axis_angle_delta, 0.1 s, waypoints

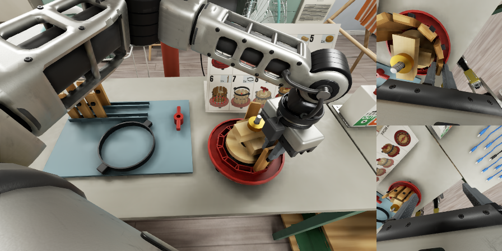R 561 -273 301, 0 0 -100, 0 -100 0, 110. L 392 -46 149, 0 0 -100, -74 -67 0, 17. Base. Head 26 52. Camera 108 33 522, 56 27 -78, 43 -90 0

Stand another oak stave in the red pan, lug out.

right position: 0.0 0.0 0.1
left position: 0.0 0.1 1.4
base: 0.0 0.0 0.0
